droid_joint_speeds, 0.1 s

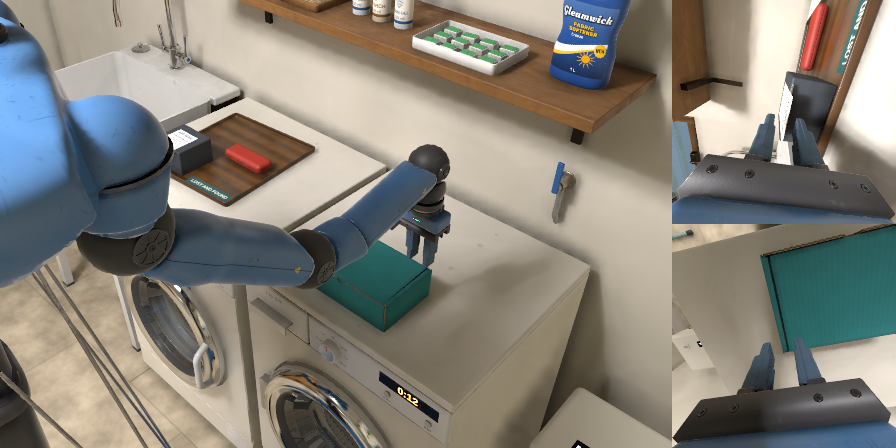R joints -5 46 57 0 -102 -1, 686 -164 983, 2 0 -100, -10 100 0, 30. L joints 64 16 61 94 -58 -13, 493 637 936, 99 11 -7, -7 -1 -100, 27. Torso joints 732. Base. Camera -145 -848 1887, 52 59 -61, 76 -66 1

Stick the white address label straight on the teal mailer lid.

[0.00, 0.01, -0.02, 0.00, 0.01, 0.00, 0.68, -0.14, 0.15, -0.25, 0.10, 0.12, -0.13, 0.71, 0.000, 0.000, 0.000, 0.00]
